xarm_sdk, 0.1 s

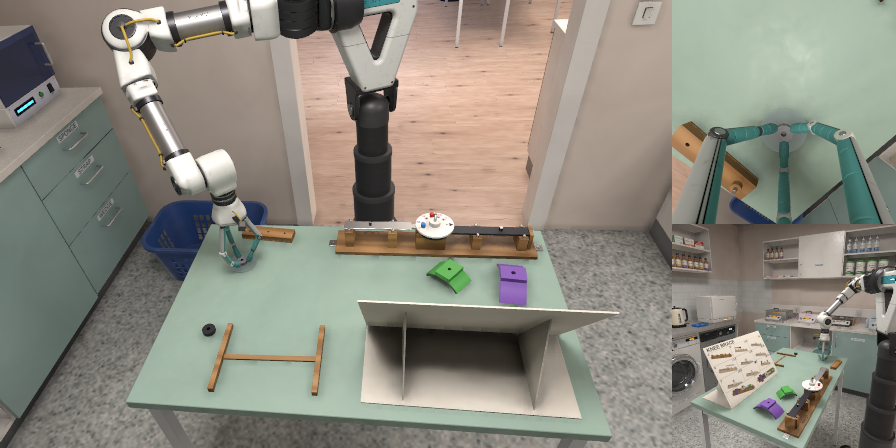R 214 -486 15, 0 0 -100, -25 -97 0, 22, tips 0 -18 199, 15 9 199, -15 9 199. Base. Camera 1171 -495 877, -74 22 -64, 34 94 -7
arm.set_servo_cartesian([214.4, -486.2, 14.7, -179.8, -0.2, -14.4])
arm.set_gripper_position(106)
arm.move_thumb(0.0, -17.8, 198.9)
arm.move_index(14.8, 8.8, 199.4)
arm.move_middle(-14.5, 8.5, 199.3)
base.move(0.0, 0.0, 0.0)

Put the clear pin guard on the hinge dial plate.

arm.set_servo_cartesian([218.9, -484.4, 24.5, -179.7, -0.1, -13.9])
arm.set_gripper_position(33)
arm.move_thumb(0.0, -4.7, 194.5)
arm.move_index(-2.6, -1.9, 192.8)
arm.move_middle(2.0, -1.1, 192.7)
